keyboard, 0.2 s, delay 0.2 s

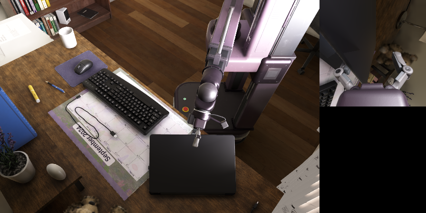R 131 778 418, -25 65 -72, 1 -74 -67, 70. Camera 913, 1 80 60, 100 -1 0

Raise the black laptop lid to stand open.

> d1 r24 s15 k8 j1 x1
